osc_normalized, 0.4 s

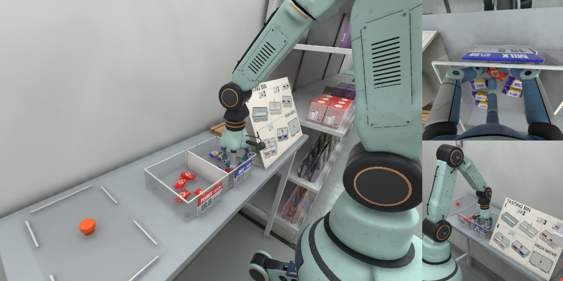R 295 -65 28, -9 -10 -99, 64 75 -13, 24, tips 0 -20 147, 18 10 147, -18 10 147. Base. Camera 104 464 413, 42 -78 -47, -85 -52 8

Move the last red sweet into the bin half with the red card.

[0.000, 0.000, 0.000, 0.000, 0.000, 0.000, 0.94, 0.000, 0.045, -0.022, -0.050, -0.024, -0.025, 0.045, -0.031, -0.025, 0.000, 0.000, 0.000]
